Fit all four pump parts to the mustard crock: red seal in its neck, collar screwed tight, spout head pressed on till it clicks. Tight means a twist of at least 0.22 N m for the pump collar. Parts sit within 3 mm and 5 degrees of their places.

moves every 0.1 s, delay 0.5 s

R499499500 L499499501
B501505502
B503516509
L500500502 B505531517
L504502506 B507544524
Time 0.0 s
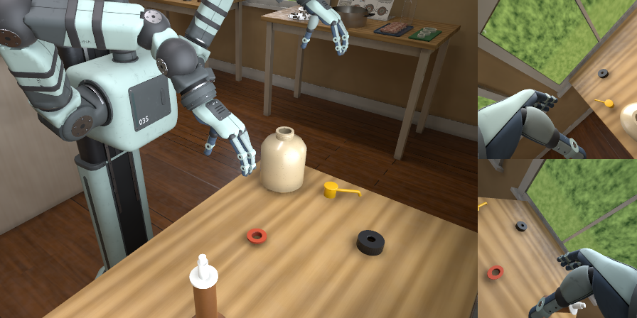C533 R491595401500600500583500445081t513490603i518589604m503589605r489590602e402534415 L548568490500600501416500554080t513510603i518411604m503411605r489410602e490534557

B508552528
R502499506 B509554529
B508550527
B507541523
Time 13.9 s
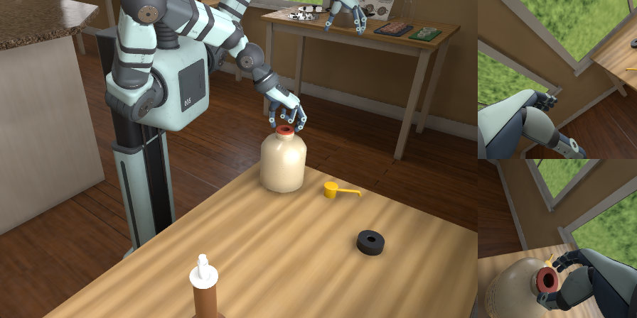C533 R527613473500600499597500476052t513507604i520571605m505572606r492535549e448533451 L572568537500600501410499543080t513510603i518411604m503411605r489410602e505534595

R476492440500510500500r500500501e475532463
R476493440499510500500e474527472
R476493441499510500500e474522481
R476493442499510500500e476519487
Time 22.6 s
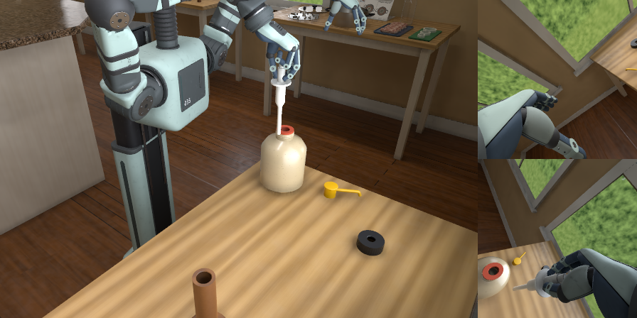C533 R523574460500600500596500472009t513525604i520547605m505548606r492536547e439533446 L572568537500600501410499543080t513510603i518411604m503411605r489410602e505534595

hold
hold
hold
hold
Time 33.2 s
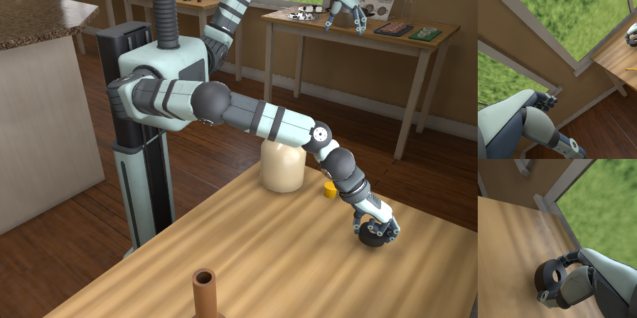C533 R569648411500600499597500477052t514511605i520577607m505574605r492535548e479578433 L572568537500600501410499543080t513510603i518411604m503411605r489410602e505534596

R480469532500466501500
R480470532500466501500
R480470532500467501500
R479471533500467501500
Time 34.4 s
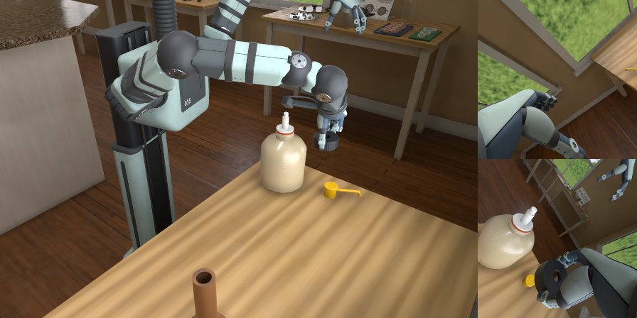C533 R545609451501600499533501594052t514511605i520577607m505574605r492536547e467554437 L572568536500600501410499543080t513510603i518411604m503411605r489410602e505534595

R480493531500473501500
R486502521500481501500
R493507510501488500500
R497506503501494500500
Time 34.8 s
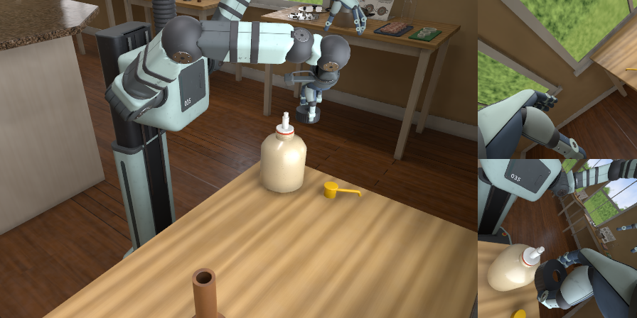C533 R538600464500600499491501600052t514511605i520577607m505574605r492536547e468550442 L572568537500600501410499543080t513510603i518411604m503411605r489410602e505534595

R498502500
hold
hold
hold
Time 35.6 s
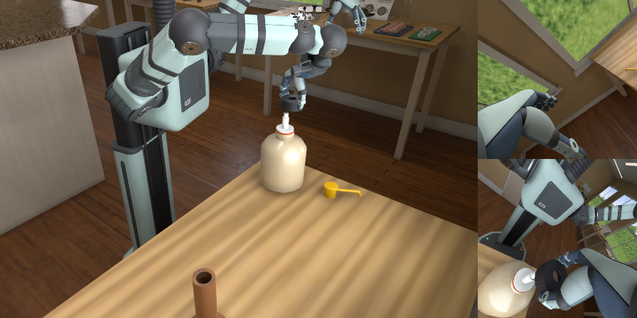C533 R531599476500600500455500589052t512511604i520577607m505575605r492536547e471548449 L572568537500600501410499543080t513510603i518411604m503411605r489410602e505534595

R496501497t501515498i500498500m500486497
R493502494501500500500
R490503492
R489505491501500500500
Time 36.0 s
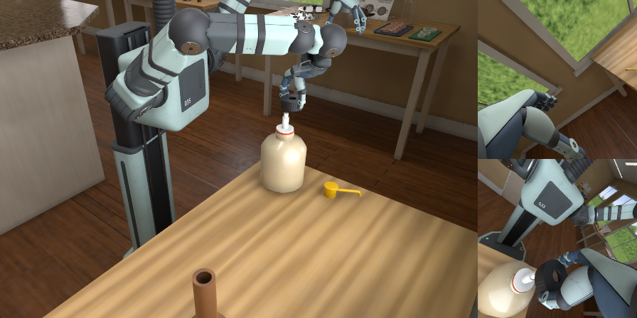C533 R531599476500600500455500589052t512511604i520577607m505574605r492536547e471548449 L572568537500600501410499543080t513510603i518411604m503411605r489410602e505534595

R492509494
R495513497
R498515499
R499515500
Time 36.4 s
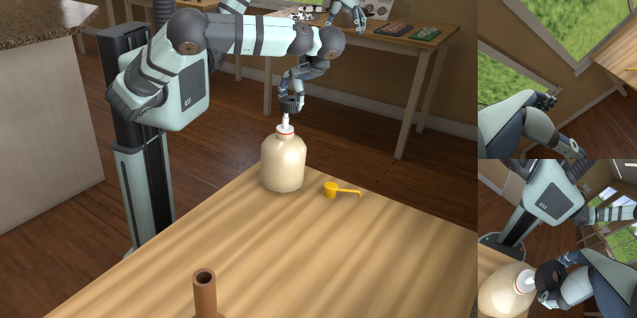C533 R530600474500600500455499589052t513510604i520576607m505574605r492536547e470548448 L572568537500600501410499543080t513510603i518411604m503411605r489410602e505534595

R499514500
R498512500
R498510500
R499510500
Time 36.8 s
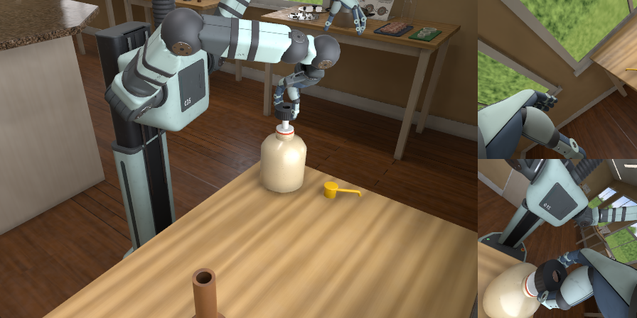C533 R527605472500600501455499589052t513510604i520576607m505574605r492536547e468547446 L572568537500600501410499543080t513510603i518411604m503411605r489410602e505534595

R499510500
R499509500
R499508500
R498507500
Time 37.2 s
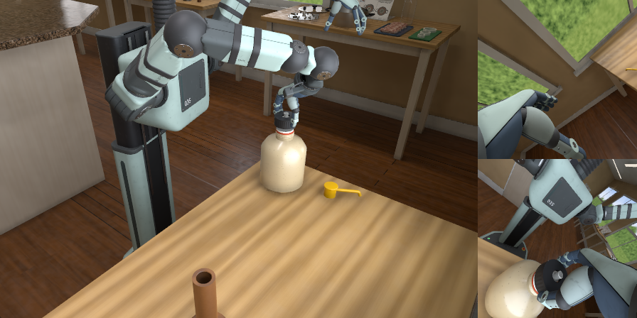C533 R527611472500600501455499589052t513510604i520576607m505574605r492536547e469548445 L572568537500600501410499543080t513510603i518411604m503411605r489410602e505534595

R498505500
Rt500515498m501485498
Ri499498501
hold
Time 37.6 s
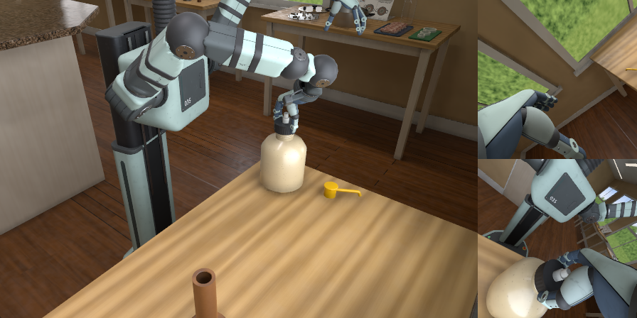C533 R527615472500600501455499589052t513510604i520576607m505574605r492536547e470549446 L572568537500600501410499543080t513510603i518411604m503411605r489410602e505534595

R499500499500500500500
hold
hold
R498500499
hold
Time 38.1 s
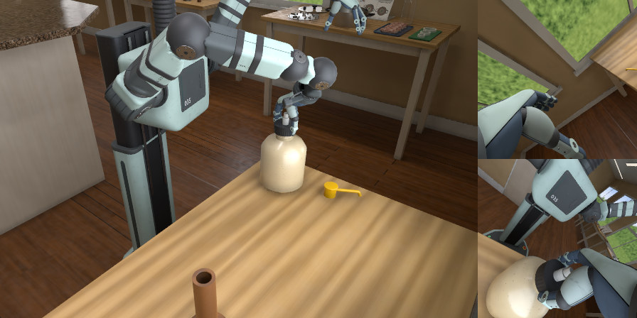C533 R527616472500600501455499589052t513511604i520577607m505574605r492536547e470549446 L572568537500600501410499543080t513510603i518411604m503411605r489410602e505534595

R499500499
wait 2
R499500499500502500500
R498501499501513500500
R498502499501527500500t500517498i500496500m500484498
R498502499500540500500
R498501500500549500500
R499501501500554500500
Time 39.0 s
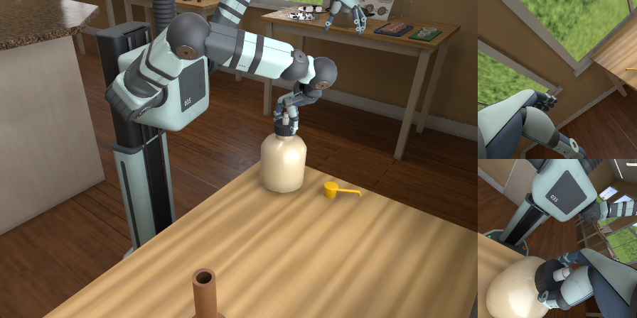C533 R527616472500600501455499589052t513511604i519577607m505575605r492536547e470549446 L572568537500600501410499543080t513510603i518411604m503411605r489410602e505534595

R499501502500555500500
R499501502501555500500e470493491
R500502502501555500500t501519497i499499500m499486498
R500502502500555500500
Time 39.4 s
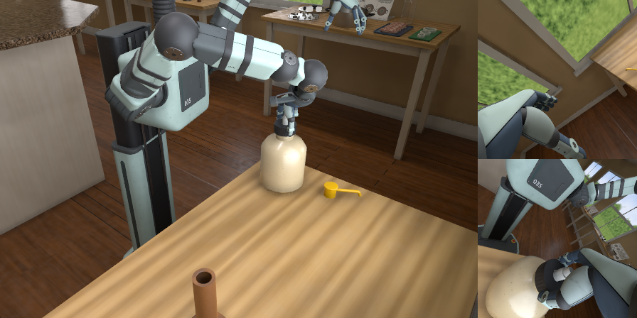C533 R527616472500600501488499599052t513511604i520576607m506574605r492536547e463548440 L572568537500600501410499543080t513510603i518411604m503411605r489410602e505534595

R500502503499555500500
R501502503500554500500
R501502503500555500500
R501503502499555500500e522481557
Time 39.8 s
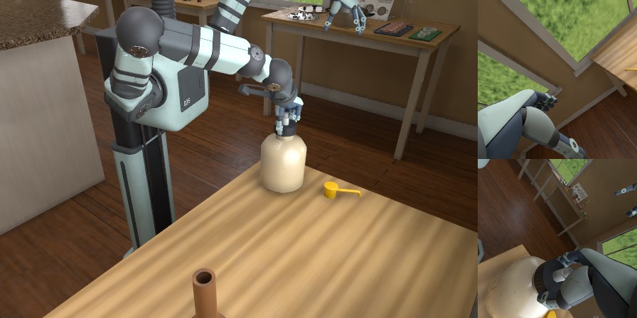C533 R527616473500600501561499579052t513509605i520575607m506573605r492536547e448544434 L572568536500600501410499543080t513510603i518411604m503411605r489410602e505534595

R501503502499555500500
R501503502499555500500
R501503502499553500500
R500503502500546500500
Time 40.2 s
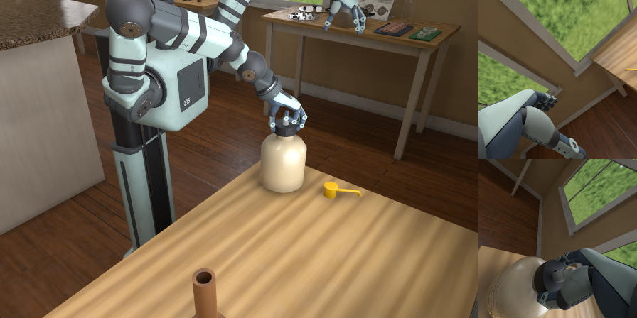C533 R526616473500600500599500512052t513509604i519575607m505572605r492536547e445536443 L572568536500600501410499543080t513510603i518411604m503411605r489410602e505534595

R500503502500536499500e525512527
R500503501500521500500
Rt504519498
R499502501500501500500
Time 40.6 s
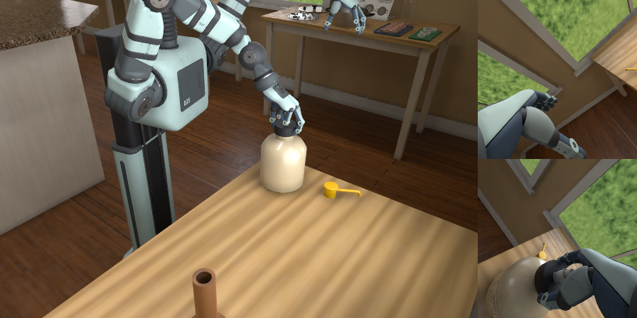C533 R527616474500600499572500431052t512509604i519575607m505572605r492536547e457530474 L572568537500600501410499543080t513510603i518411604m503411605r489410602e506534595

hold
R499500499
hold
hold
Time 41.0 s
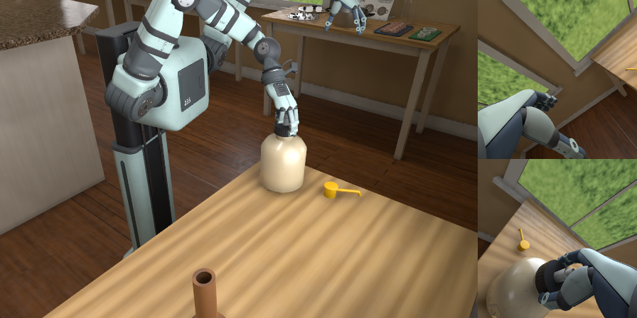C533 R527616474500600499537499407052t511510604i519575607m505573605r492536547e463533481 L572568537500600501410499543080t513510603i518411604m503411605r489410602e505534595

hold
R499500499
hold
hold
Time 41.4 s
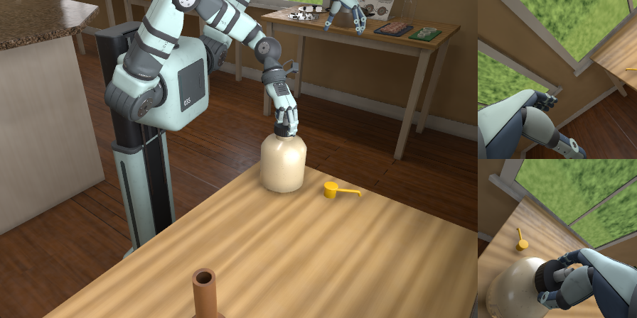C533 R526615474500600499536500407052t513510605i519575607m505573605r492536547e463533481 L572568537500600501410499543080t513510603i518411604m503411605r489410602e505534595

hold
Rt502518497i500498500m500488498
R500502500500499500500t501509499i500499500m500494499
R500503501500498500500t499500500i500501500m500500501
R500503502500497500500t500499500m500501500
R500503501500497500500i500502500
R500501501500495500500t500499500m500500499
R499499501500492500500t500499500i500502500m500501500
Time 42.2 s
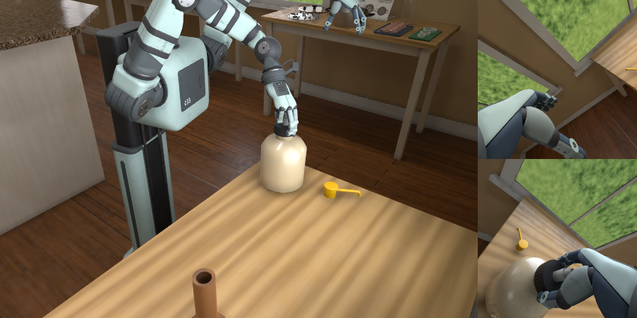C533 R526615474500600499536500407052t513509604i519575607m505573605r492536547e463533481 L572568537500600501410499543080t513510603i518411604m503411605r489410602e505534595

R498499501501482500500t500494500i500506500m501505500r500500501
R498499500501471500500t500491500i500508499m501506500r500499504
R498499499500459499500i501507499m501505500r500498505
R498499498500450499500m500502500r500498505
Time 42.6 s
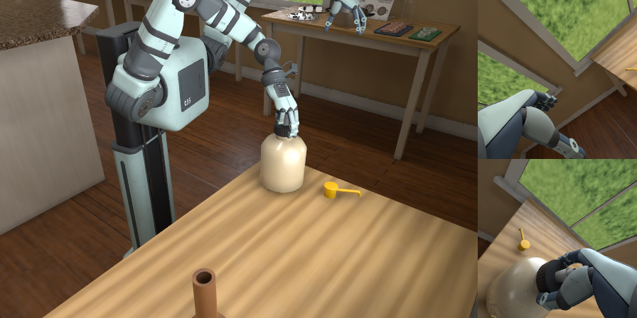C533 R527617474499600499540499408056t513507604i519577607m504575605r492536547e463533480 L572568537500600501410499543080t513510603i518411604m503411605r489410602e505534595

R498499499501446500500r500499504
R499499499501446500500m500499500r500500503
R500499499500445499500i500500499
R499499499500445499500i500499500e489528446
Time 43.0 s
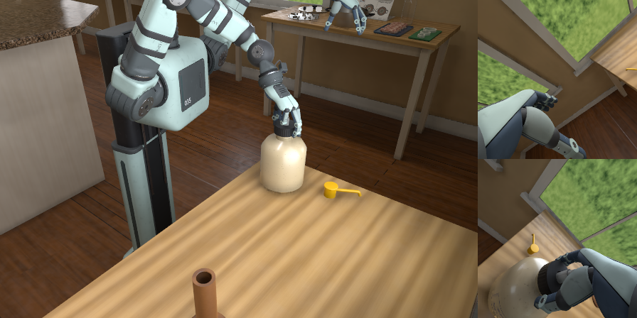C533 R527616474499600499567500426068t513501605i519584606m505580605r492535549e459531474 L572568537500600501410499543080t513510603i518411604m503411605r489410602e505534595

R499499500500445500500r500500501
R499500500500445500500i500500499
R500500500500444500500i500503498
R500499500500444500500i500501498
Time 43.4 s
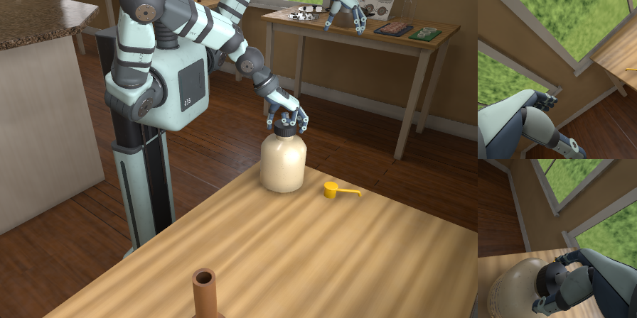C533 R527616474500600500600500505072t513498604i520584606m505581605r492534555e446535445 L572568536500600501410499543080t513510603i518411604m503411605r489410602e505534595

R500500500500445500500
R499500500500445500500
R498500500500445500500i500500499
R498500500500445500500
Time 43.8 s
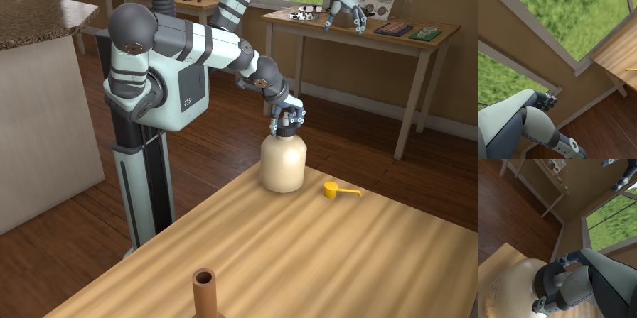C533 R527617474500600500573500568070t513498604i520580607m505581605r492534555e446543434 L572568536500600501410499543080t513510603i518411604m503411605r489410602e505534595

R498500501499446500500
R499500501499445500500
R499500500499445500500
R498500500500447501500
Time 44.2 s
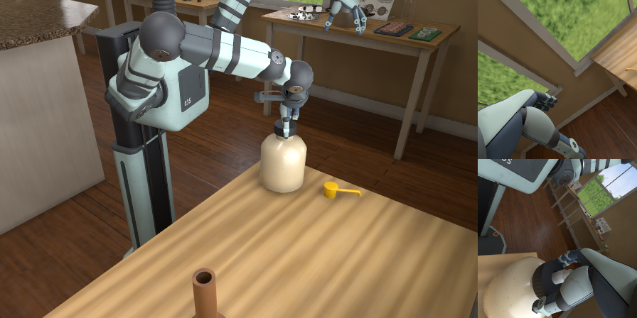C533 R527617474500600500491500600070t513498604i520581605m505581605r492534556e463548440 L572568536500600501410499543080t513510603i518411604m503411605r489410602e505534595

R498500500500455501500e518505535
R498500499499465500500
R498499499499480500500
hold
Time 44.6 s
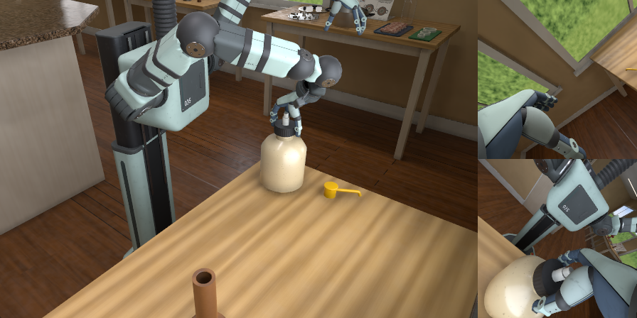C533 R528617474501600500428500569070t513498604i520580605m505581605r492534556e474550451 L572568537500600501410499543080t513510603i518411604m503411605r489410602e505534595

hold
hold
hold
hold
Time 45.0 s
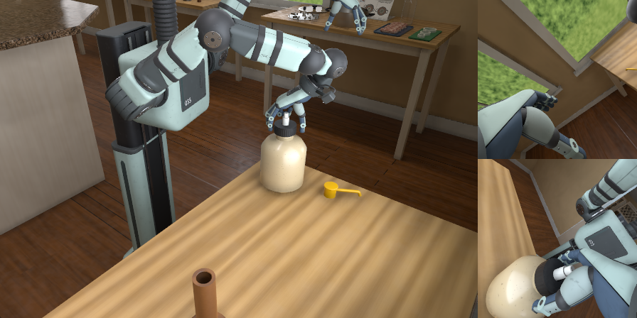C533 R527617474500600500401500515070t513498604i520580605m505581605r492534556e482551467 L572568537500600501410499543080t513510603i518411604m503411605r489410602e505534596

hold
R498500500
hold
hold
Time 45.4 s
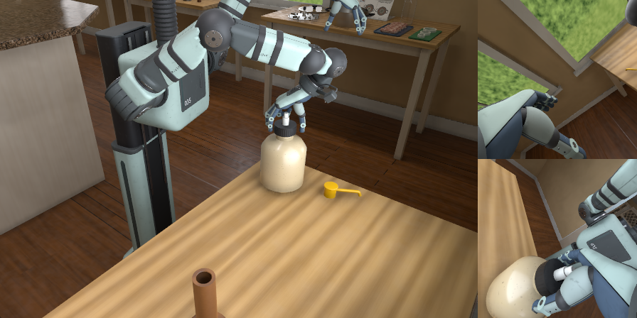C533 R527617474500600500401500514070t513498604i520580605m505581605r492534556e482551467 L572568537500600501410499543080t513510603i518411604m503411605r489410602e505534595

hold
R497498499500501500500t500504500i500495500m500496500
R496497499500502500500t500507500i500492500m500493500
R497497499500502499500t500510500i500489500m500490500
R498498499500502499500t500511500i500489500m500489500
R498499499500503500500t500510500i500498500m500493500
R499499499500506500500t500506500i500497500m500499500r500500499
